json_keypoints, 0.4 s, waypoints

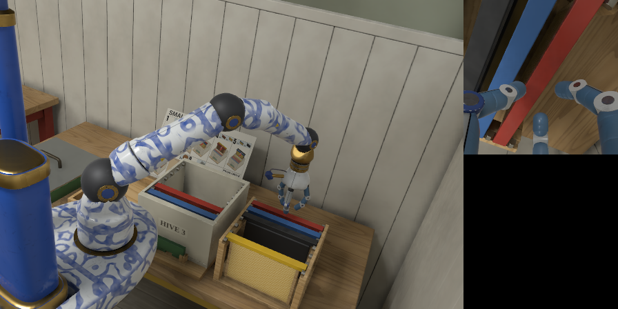R 572 -301 931, 1 0 -100, 99 13 1, 37, tips 0 -27 147, 23 13 147, -23 13 146. Base. Camera -512 -637 1714, 77 41 -49, 53 -83 14
{"arm": {"points": [570.7, -301.0, 1050.6, 543.5, -304.7, 930.4, 599.8, -297.2, 930.8], "thumb": [0.0, -26.8, 146.9], "index": [22.9, 13.0, 147.0], "middle": [-22.7, 12.8, 146.1]}, "base": [0.0, 0.0, 0.000]}

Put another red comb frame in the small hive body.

{"arm": {"points": [571.3, -303.5, 1025.8, 544.5, -307.1, 905.5, 600.0, -299.7, 906.0], "thumb": [0.0, -27.6, 146.9], "index": [22.6, 13.0, 146.6], "middle": [-22.9, 12.9, 146.1]}, "base": [0.0, -0.1, 0.000]}
